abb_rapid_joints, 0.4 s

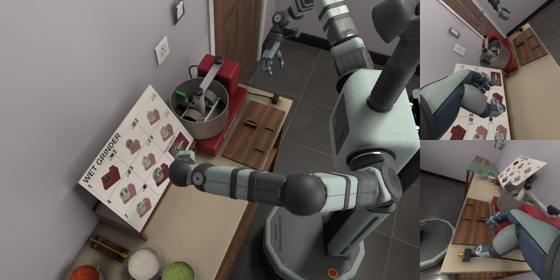R joints 143 53 -49 92 -51 -54 -66, 284 -442 993, -33 34 -88, 72 69 -1, 51, tips 13 7 104, 20 71 105, 5 71 105, -8 34 55. L joints 132 26 27 79 0 -53 -81, 560 150 1148, 1 0 -100, -17 98 -1, 45, tips 12 -11 104, 18 -68 106, 3 -68 105, -10 -69 102. Torso joints 822. Base. Camera 419 647 2085, 8 -55 -83, -99 -9 -4
T_ROB_R: MoveAbsJ [142.6,52.9,-49.0,92.3,-51.3,-54.2,-65.7], vmax, fine, tool0;
T_ROB_R: g_MoveTo 50.7;
T_ROB_R: Set_thumb [12.8,7.5,104.1];
T_ROB_R: Set_index [20.1,70.8,104.9];
T_ROB_R: Set_middle [5.4,70.9,104.9];
T_ROB_R: Set_ring [-8.2,34.0,55.0];
T_ROB_L: MoveAbsJ [132.4,25.6,27.1,78.8,-0.2,-52.9,-80.9], vmax, fine, tool0;
T_ROB_L: g_MoveTo 44.9;
T_ROB_L: Set_thumb [12.4,-10.7,104.1];
T_ROB_L: Set_index [18.0,-68.2,105.5];
T_ROB_L: Set_middle [3.1,-68.2,105.3];
T_ROB_L: Set_ring [-10.2,-69.0,102.3];
Set_torso [822.3];
Set_base [0.0,0.0,0.0];

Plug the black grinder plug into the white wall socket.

T_ROB_R: MoveAbsJ [143.2,52.4,-50.6,93.4,-52.0,-53.7,-66.6], vmax, fine, tool0;
T_ROB_R: g_MoveTo 50.6;
T_ROB_R: Set_thumb [12.7,7.9,103.8];
T_ROB_R: Set_index [20.1,70.9,105.0];
T_ROB_R: Set_middle [5.4,70.7,104.9];
T_ROB_R: Set_ring [-8.2,34.0,54.4];
T_ROB_L: MoveAbsJ [133.8,26.3,26.7,80.9,0.0,-52.1,-81.1], vmax, fine, tool0;
T_ROB_L: Set_thumb [12.5,-10.6,104.1];
T_ROB_L: Set_index [18.0,-67.7,105.5];
T_ROB_L: Set_middle [3.8,-68.3,105.3];
T_ROB_L: Set_ring [-10.3,-68.8,102.2];
Set_base [12.9,-2.9,-0.1];
